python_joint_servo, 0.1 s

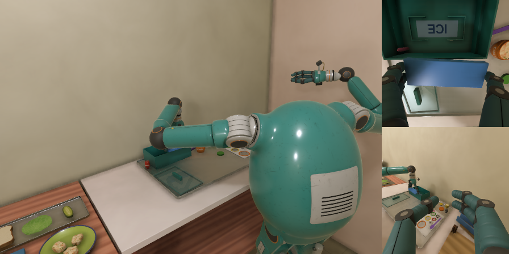R joints 21 66 32 129 109 -55 70, 389 -237 427, 60 80 -9, 79 -57 22, 24, tips 0 -21 145, 12 20 147, -12 20 147. L joints 51 71 -28 95 -100 101 -43, 466 401 115, 4 0 -100, 32 -95 1, 126, tips 0 83 141, 12 -80 143, -12 -80 143. Torso joints 484. Base. Camera -787 591 689, 92 -20 -35, -23 -97 -6
right.servo_j([0.362, 1.151, 0.560, 2.249, 1.909, -0.960, 1.228])
right.gripper.move(0.024)
right.move_thumb(0.000, -0.021, 0.145)
right.move_index(0.012, 0.020, 0.147)
right.move_middle(-0.012, 0.020, 0.147)
left.servo_j([0.886, 1.246, -0.494, 1.651, -1.750, 1.771, -0.749])
left.gripper.move(0.126)
left.move_thumb(0.000, 0.083, 0.141)
left.move_index(0.012, -0.080, 0.143)
left.move_middle(-0.012, -0.080, 0.143)
torso.move(0.484)
base.move(0.000, 0.000, 0.000)

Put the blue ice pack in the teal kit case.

right.servo_j([0.361, 1.151, 0.560, 2.249, 1.909, -0.960, 1.227])
right.move_thumb(0.000, -0.021, 0.146)
left.servo_j([0.944, 1.213, -0.530, 1.469, -1.794, 1.757, -0.853])
left.move_thumb(0.000, 0.064, 0.148)
left.move_index(0.012, -0.067, 0.148)
left.move_middle(-0.012, -0.068, 0.148)
